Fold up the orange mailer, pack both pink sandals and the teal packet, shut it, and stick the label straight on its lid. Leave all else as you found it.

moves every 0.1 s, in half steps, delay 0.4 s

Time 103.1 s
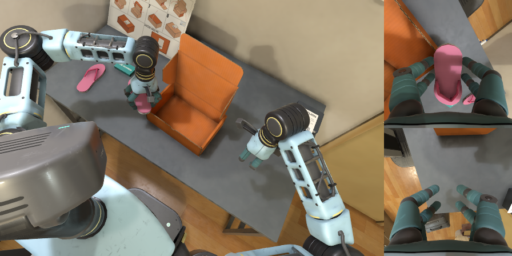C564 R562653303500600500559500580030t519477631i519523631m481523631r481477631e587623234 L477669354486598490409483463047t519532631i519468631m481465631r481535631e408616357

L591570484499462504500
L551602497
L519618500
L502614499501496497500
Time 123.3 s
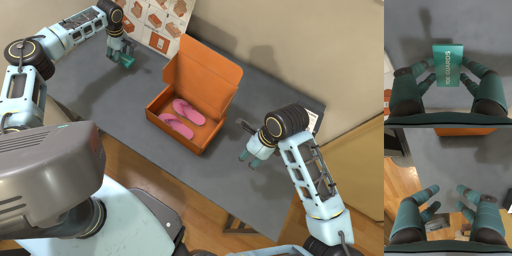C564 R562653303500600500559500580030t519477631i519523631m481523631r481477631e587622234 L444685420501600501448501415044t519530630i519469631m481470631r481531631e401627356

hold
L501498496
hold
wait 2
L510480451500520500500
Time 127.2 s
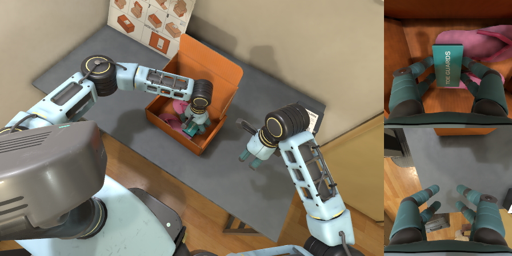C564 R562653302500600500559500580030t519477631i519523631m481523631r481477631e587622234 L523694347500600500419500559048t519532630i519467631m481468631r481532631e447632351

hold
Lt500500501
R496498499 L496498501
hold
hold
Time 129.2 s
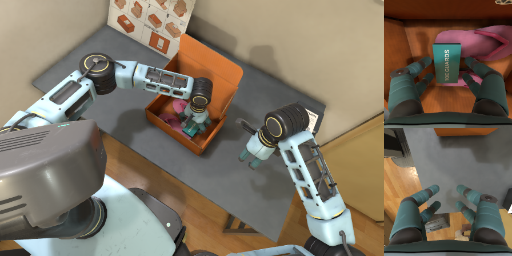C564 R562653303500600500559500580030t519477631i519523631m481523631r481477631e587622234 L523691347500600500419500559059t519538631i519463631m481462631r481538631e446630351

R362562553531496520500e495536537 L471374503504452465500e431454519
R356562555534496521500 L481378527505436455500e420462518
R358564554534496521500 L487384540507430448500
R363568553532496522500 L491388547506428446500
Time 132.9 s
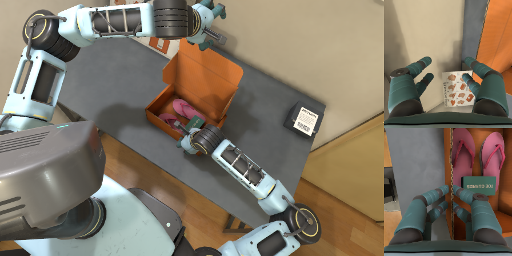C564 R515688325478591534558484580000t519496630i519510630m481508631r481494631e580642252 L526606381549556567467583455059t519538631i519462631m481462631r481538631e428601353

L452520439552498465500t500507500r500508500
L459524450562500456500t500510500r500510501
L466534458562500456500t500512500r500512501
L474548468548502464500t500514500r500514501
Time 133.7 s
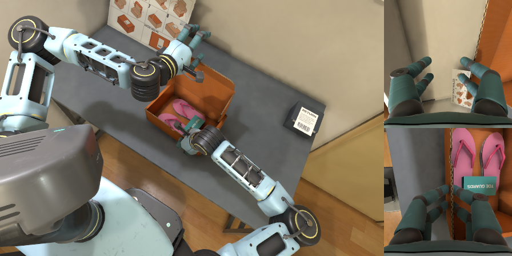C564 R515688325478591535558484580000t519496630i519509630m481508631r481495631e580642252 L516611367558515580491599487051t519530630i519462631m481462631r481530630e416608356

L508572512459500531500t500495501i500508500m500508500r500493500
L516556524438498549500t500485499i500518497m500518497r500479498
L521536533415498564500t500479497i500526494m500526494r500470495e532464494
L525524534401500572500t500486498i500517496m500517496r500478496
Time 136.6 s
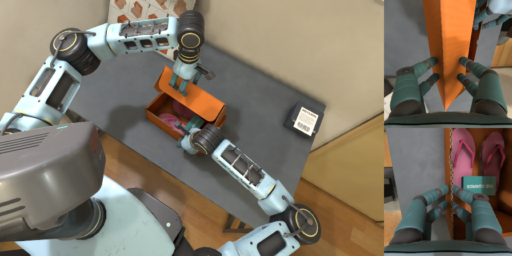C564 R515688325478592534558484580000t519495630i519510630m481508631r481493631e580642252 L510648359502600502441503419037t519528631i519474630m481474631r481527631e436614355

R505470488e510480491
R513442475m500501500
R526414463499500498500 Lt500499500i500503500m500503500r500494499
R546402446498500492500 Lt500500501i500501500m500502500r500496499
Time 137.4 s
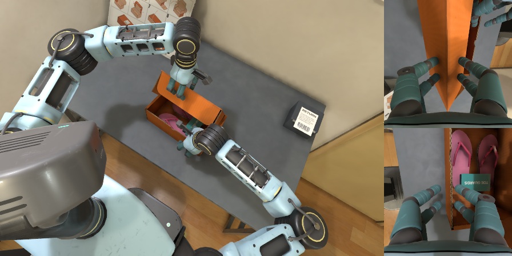C564 R517680323478591534558484580024t519480631i519520631m481520631r481480631e582638250 L509650357502600502441503419033t519526630i519476630m481476630r481526631e434615355

R643472448503506463500 Lt500499500i500502500m500502500r500494499
R650492479514506462500 Lt500497500i500506499m500506499r500492498
R654508509524506463500 Lt500496500i500507499m500507499r500490498
R654522532531506463500 Lr500491498
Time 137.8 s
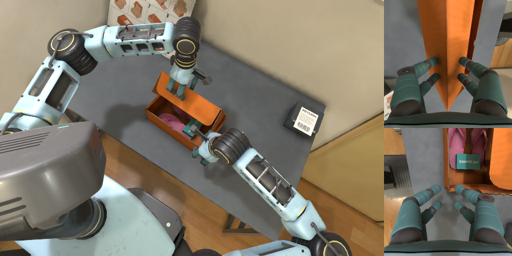C564 R531667311489594532557480579024t519480631i519520631m481520631r481480631e586630236 L509650357502600502441503419036t519527631i519475631m481475631r481528631e434615355

R652528545535506464500 Lt500498499i500504499m500504499r500494499
R651532550537504464500 Lt500499500i500502500m500502500r500496500
R652532552539504463500 Lt499500500i500501500m500501500r500497500
R653534553541504462500 Lt500501500i500499500m500501500r500498500
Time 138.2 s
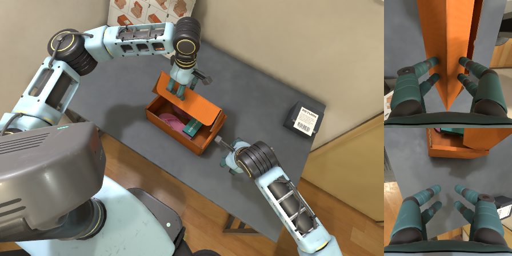C564 R555664306508592538554464576024t519480631i519520631m481520631r481480631e586627219 L509650357502600502441503419035t519526631i519475631m481476631r481527631e434615355

R651534554541504462500 Lm500499500
R651534554541504462500e500516508 Lr500498500
R648534553539504463500e503518518 Lt500501500r500499500
R649534555539504463500 Lt500499500i500501500m500501500r500497499
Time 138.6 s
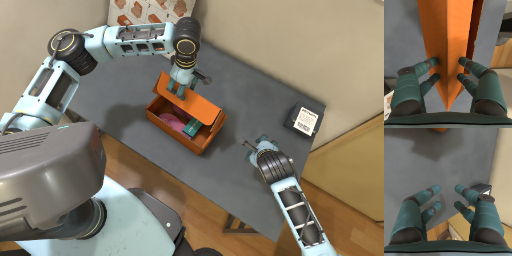C564 R580669314525580554547441565024t519480631i519520631m481520631r481480631e584628210 L509650357502600502441503419035t519527631i519475631m481476631r481527631e434615355

R649534555539504463500 Lt500498500i500503500m500504500r500495499
R618530543530502470500 Lt500496500i500506499m500507499r500492499
R570522524519500481500 Lr500491498
R528510508510500491500 Lt500498500i500504499m500504499r500494499
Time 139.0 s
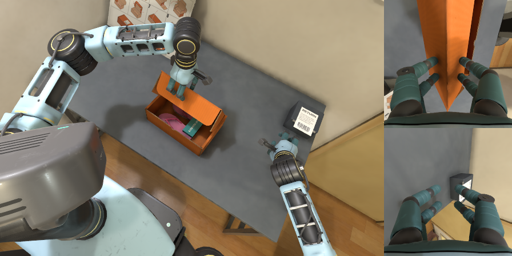C564 R605674324540560569535420549024t519480631i519520631m481520631r481480631e584630210 L509650357502600502441503419037t519528631i519474631m481474631r481527631e434615355

R506502500 Lt500499500i500501500m500501500r500496500
Lt500500499r500497500
Lt500501500i500499500m500500499r500498500
Lm500499500r500499500
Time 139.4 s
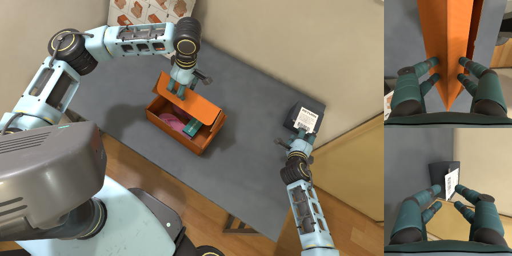C564 R625678332549539577522408533024t519480631i519520631m481520631r481480631e585636216 L509650357502600502441503419034t519526631i519476630m481476631r481526631e434615355

hold
hold
Li500501500m500502500r500497499
R499500503 L496506501t500499500i500502500r500496499
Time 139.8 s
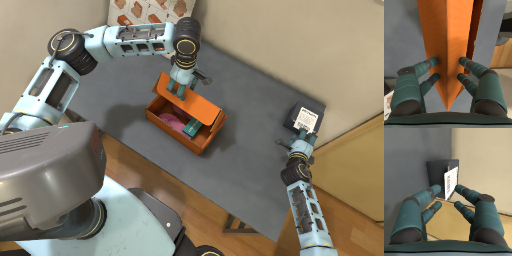C564 R626679332550537578520407531024t519480631i519520631m481520631r481480631e585637216 L509650357502600502441503419036t519527631i519475631m481475631r481527631e434615355

R510512518 L488516489512500492500
R524528537499498498500 L478530475528500481500
R532532549 L468544464540500473500
R529524547t500504500i500496500m500497500r500504500 L465554461544498467500i500501500m500501500r500497500
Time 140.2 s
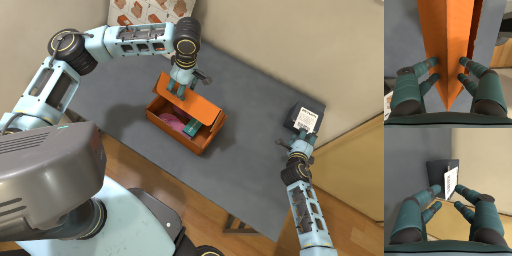C564 R626679332550537578520407531024t519480631i519520631m481520631r481480631e585637216 L509650357502600502441503419037t519528631i519474631m481475631r481527631e434615355

R522510537t500505500i500494500m500495500r500505500 L467560460544498467500i499500500r500498500
R514502525t500505500r500505500 L469562461544500467500t500501500m499500500r500499500
Rt500505500i500494500m500495500r500505500 L472566465544500467500i500499500
R502498506t500505500i500494500m500495500r500505500 L475566468542500468500e467526502
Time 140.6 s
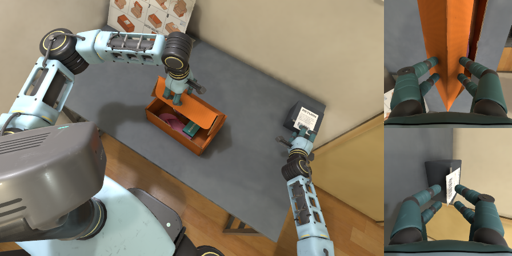C564 R630683337550537578520407531024t519480631i519520631m481520631r481480631e585640221 L506654354511598516442520421036t519527631i519475631m481475631r481527631e428617357

Rt500505500i500494500m500495500r500505500 L477556472513500488500t500499500i500501500m500501500r500499500
Rt500505500i500494500m500495500r500505500 L480538475475500514500t500499500i500501500m500501500r500501500
Rt500505500i500494500m500495500r500505500 L483526480443500539500t500502500i500499500m500499500r500502500
Rt500505500m500495500r500505500 L488520481427500550500t500504500i500497500m500497500r500504500
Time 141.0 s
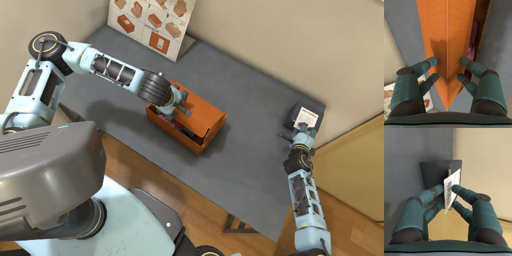C564 R633684341550537578520407532011t519486631i519513631m481514631r481486631e585642227 L502664349527587540448549429039t519529631i519473631m481474631r481527631e419621358

Rt500504500i500499499m500495500r500505500 L488520483431500548500t500507500i500492500m500491499r500507500
Rt500502499i500495498m500498499r500503499 L491524484440500542500i500492500m500491499
Rt500506497i500488495m500492496r500508496 L492528488459500529500i500493499m500493499
Rt500509494i500482491m500486492r500514492 L493530492474500516500m500498500
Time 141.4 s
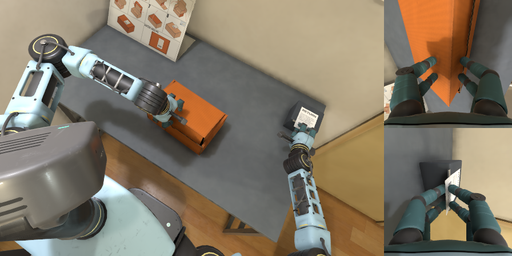C564 R633683341550537578520407532000t519492631i519508632m481509631r481491631e585642227 L500670345520593530446536424042t519530631i519471631m481471632r481529631e417623358

R497494497t500511494i500482490m500485492r500515492 L494524495i500498500m500501500
R493488492i500482491 Lr500501500
R486476483m500487493 L497496499i500502500m500504500
R480462470 L497478499t500496500i500504500m500504500r500496500
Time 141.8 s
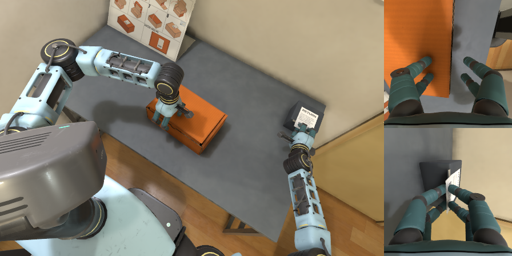C564 R633683341550537578520407532000t519493631i519507632m481507631r481494631e585642227 L498674342499600499442498419057t519536631i519462631m481462631r481535631e423626358

R476444463t500509496m500486493r500513493 L497454505502490499500t500488500i500512500m500512500r500488500
R474432464500498500500 L500434515503476501500t500488500i500512500m500512500r500488500
R474426464e501478470 L504438532503450501500t500488500i500512500m500512500r500488500e504466499
R474420464e499458454 L506454548503426501500t500488500i500512500m500512500r500488500e503470497
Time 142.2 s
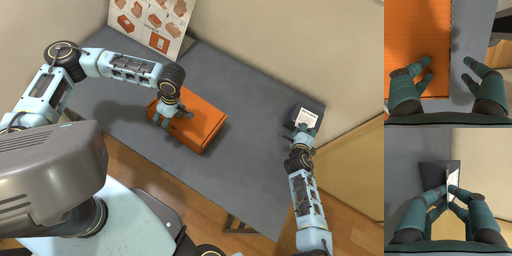C564 R632682341550537578520407532000t519494630i519506631m481506630r481495630e585641226 L498676342497600495442494419058t519536631i519462631m481463631r481535631e424628358

R474420462 L506474559503408501500t500488500i500511500m500512500r500488500
R474418464 L505484565504400501500t500495500i500511500m500512500r500490500
R479438473 L505488565504398501500t500495500i500510500m500505500r500495500
L508488567506396500500i500505500m500505500r500496500
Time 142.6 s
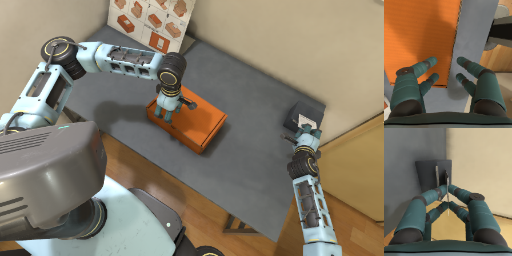C564 R628671334550537578520407532000t519494630i519506631m481506630r481495630e585636219 L498667345497600496456495411031t519522631i519474631m481475631r481523631e425624358

R494484494 L508488567506396500500t500499500m500501500r500499500
L508490567506396500500t500496498i500504498m500506498r500494498e508486498
L507490565506396498500t500499500i500502500m500502500r500499500
L505490563506398498500t500497499i500504499m500504499r500495499
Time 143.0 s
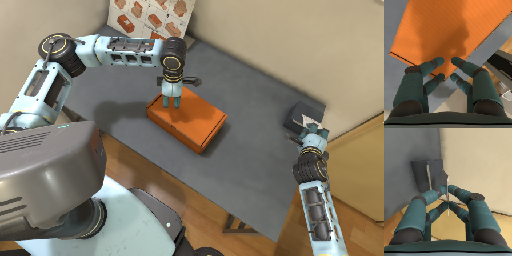C564 R625660329549537579519407532000t519494630i519506631m481506630r481495630e585630211 L499664355498600496509496401009t519512631i519487631m481486631r481512631e424621358

L505490549504422499500t500494498i500509497m500509497r500491496
Lt500501501i500500501m500499501r500502501
L499498511t500503501
hold
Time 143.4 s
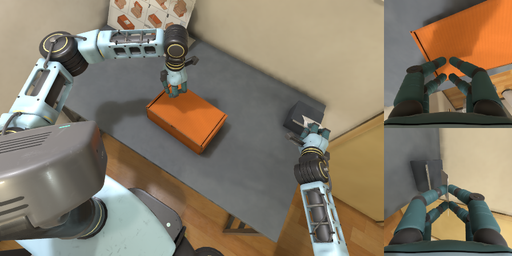C564 R625659329549537579519407532000t519494630i519506631m481506630r481495630e584629210 L501663366500600498563499422004t519510631i519489630m481490630r481509630e426620357

hold
Li500499500r500501500
L497500499500500500500
R494498500
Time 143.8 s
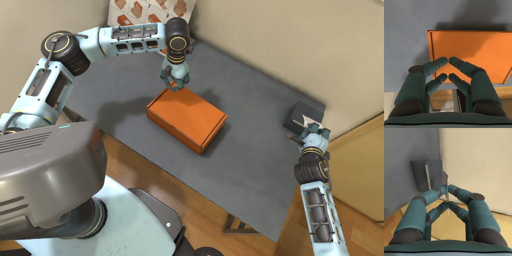C564 R625659329549537579519407532000t519494630i519506631m481506630r481495630e584629210 L502662371500600499581500442002t519510631i519491631m481491631r481509631e427619357

R456490505500502500500
R405480512
R361472518
R339468520500502500500
R333466522500504500500e511506549
R333466522e512506572
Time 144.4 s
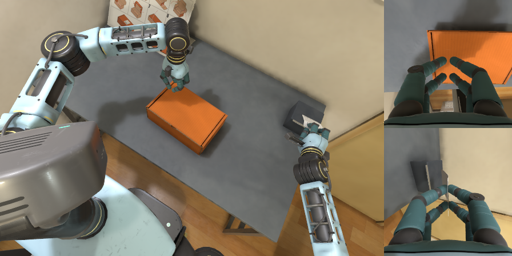C564 R624658329549537579519407532000t519494630i519506631m481506630r481495630e584629210 L502662371500600500581500442004t519511631i519490631m481490631r481511631e427619357

R333470522500504500500
R331476523
R331488521500502500500
R329498521500502500500
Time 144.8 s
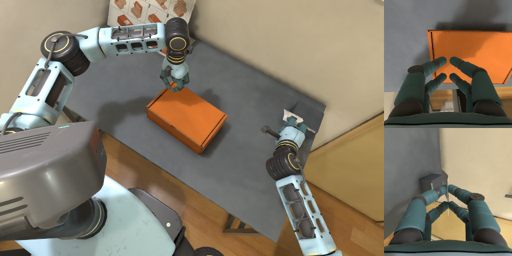C564 R600654332551537578520407531000t519494630i519506631m481506630r481495630e585630214 L502662371500600500581500442004t519511631i519490631m481490631r481511631e427619357

R331510521500504500500e471536656
R331520521e450536664
R333526520e431538662
R333530520500502500500e412538657
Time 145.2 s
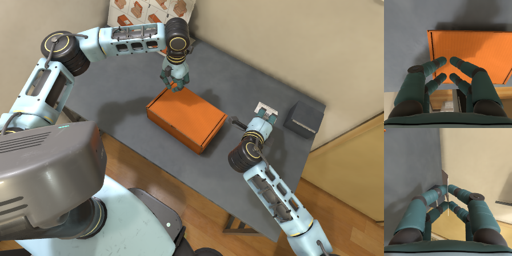C564 R574650336552537577521407531000t519494630i519506631m481506630r481495630e587633229 L502662371500600500581500442004t519511631i519490631m481490631r481511631e427619357

R333530522500502500500e395536648
R334532524500504500500e382534635
R351536531e379530610
R374544541e392524584 L501498497
